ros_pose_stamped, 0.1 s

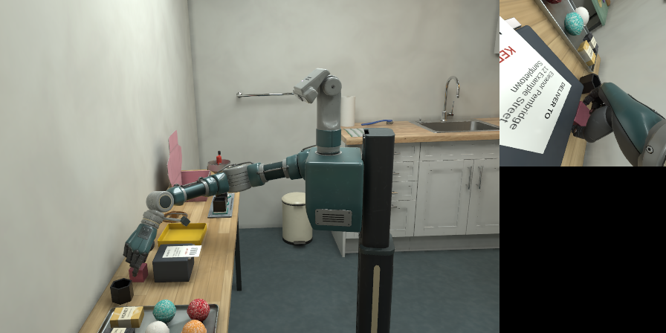R 633 182 857, 35 4 -94, -11 99 1, 25, tips 15 18 124, 15 71 125, 6 44 70, -10 40 63, -21 39 56. Base. Camera 8 1229 1501, 22 -94 -27, -97 -22 -4
pose: {position: {x: 0.6333, y: 0.1821, z: 0.8567}, orientation: {x: -0.052, y: 0.982, z: 0.012, w: 0.179}}
gripper: {position: 0.0248}
thumb: {thumb_x: 0.0150, thumb_y: 0.0176, thumb_z: 0.1245}
index: {index_x: 0.0154, index_y: 0.0711, index_z: 0.1251}
middle: {middle_x: 0.0063, middle_y: 0.0438, middle_z: 0.0704}
ring: {ring_x: -0.0096, ring_y: 0.0404, ring_z: 0.0628}
little: {little_x: -0.0206, little_y: 0.0393, little_z: 0.0564}
base: {forward: 0.0000, left: 0.0000, turn_left: 0.000}

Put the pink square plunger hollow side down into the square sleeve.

pose: {position: {x: 0.6336, y: 0.1820, z: 0.8582}, orientation: {x: -0.052, y: 0.982, z: 0.012, w: 0.179}}
gripper: {position: 0.0098}
thumb: {thumb_x: 0.0161, thumb_y: 0.0354, thumb_z: 0.1214}
index: {index_x: 0.0173, index_y: 0.0533, index_z: 0.1210}
middle: {middle_x: 0.0063, middle_y: 0.0437, middle_z: 0.0682}
ring: {ring_x: -0.0097, ring_y: 0.0405, ring_z: 0.0613}
little: {little_x: -0.0206, little_y: 0.0393, little_z: 0.0544}
